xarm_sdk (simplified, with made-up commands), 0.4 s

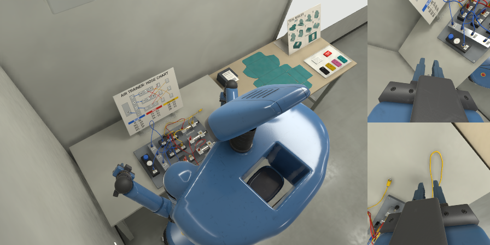R 440 -535 88, 3 1 -100, -75 -66 -3, 25. L 432 283 306, 60 -31 -74, -79 -37 -49, 22. Base. Camera -129 447 1586, 37 -38 -85, -68 -74 4
right.set_servo_cartesian([440.1, -534.7, 87.6, -178.0, -0.7, -48.7])
right.set_gripper_position(223)
left.set_servo_cartesian([432.2, 283.2, 306.0, -146.3, -27.9, -81.9])
left.set_gripper_position(196)
base.move(0.0, 0.0, 0.0)

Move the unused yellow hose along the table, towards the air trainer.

right.set_servo_cartesian([440.7, -546.8, 44.6, -179.9, 0.1, -52.5])
left.set_servo_cartesian([432.3, 283.5, 305.8, -146.4, -27.9, -81.9])
